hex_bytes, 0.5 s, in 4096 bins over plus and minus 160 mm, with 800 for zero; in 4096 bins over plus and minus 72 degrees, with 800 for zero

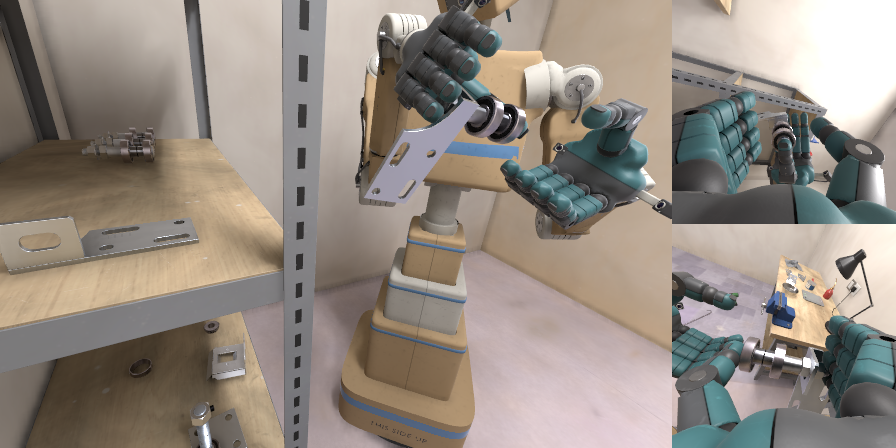R 196 2 426, 30 38 -87, -82 -36 -44, 118, tips 0 -71 180, 43 73 183, 14 73 183, -14 73 183, -43 73 183. L 317 61 416, -84 -21 -51, 34 -92 -18, 78, tips 0 54 180, 43 -50 184, 14 -50 184, -14 -50 184, -43 -50 184. Camera 648, 3 40 91, 100 -7 0

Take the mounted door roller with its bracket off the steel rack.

9087E0B2E8C88C57865738008008008008008008008008008008008008008008008088007FE80080080081B800800800800800800800800800800800800800800800
